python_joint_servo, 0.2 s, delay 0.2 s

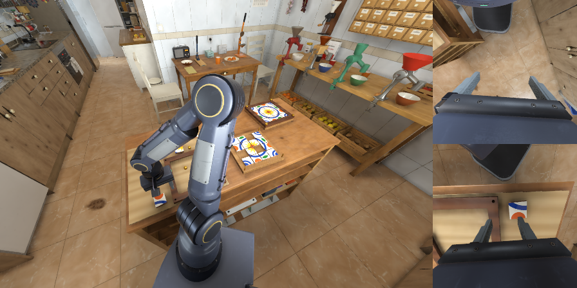R joints -52 -7 -67 135 -36 49 61, 262 -311 77, -1 0 -100, 78 62 -1, 56. L joints -22 10 -1 83 -19 94 21, 406 184 323, 0 0 -100, 0 100 0, 110. Torso joints 513. Base. Head -79 47. Camera -13 -79 667, 13 -67 -73, -98 -20 0
right.servo_j([-0.910, -0.126, -1.171, 2.354, -0.626, 0.857, 1.065])
right.gripper.move(0.056)
left.servo_j([-0.384, 0.172, -0.017, 1.453, -0.324, 1.643, 0.365])
left.gripper.move(0.110)
torso.move(0.513)
base.move(0.000, 0.000, 0.000)
head.move(-1.373, 0.820)

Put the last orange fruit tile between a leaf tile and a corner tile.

right.servo_j([-0.848, 0.203, -1.159, 2.354, -0.253, 0.617, 0.796])
left.servo_j([-0.385, 0.171, -0.016, 1.454, -0.324, 1.644, 0.365])
